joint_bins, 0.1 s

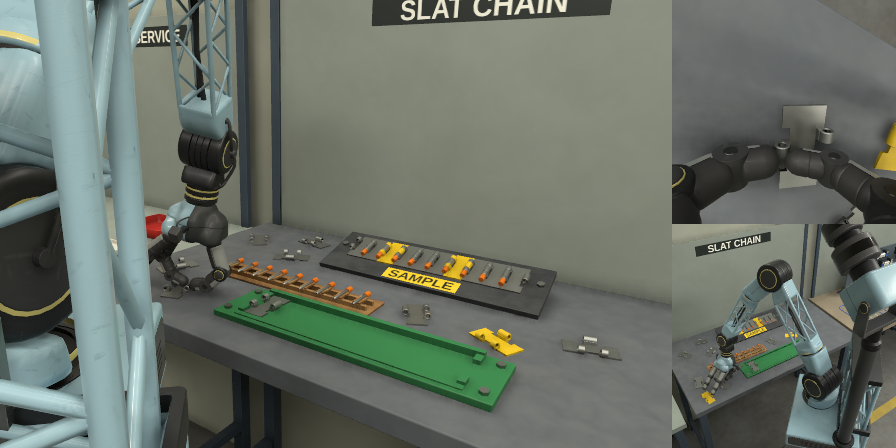R joints 32 31 18 124 7 25 -90, 587 -106 12, 9 19 -98, 39 90 20, 4, tips 0 -16 158, 30 115 165, 0 12 160, -30 115 165. Torso joints 505. Camera -375 -205 394, 95 -19 -26, -19 -98 2

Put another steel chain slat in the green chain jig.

128 128 128 128 128 128 128 0 128 128 128 128 126 129 128 127 128 128 126 129 128
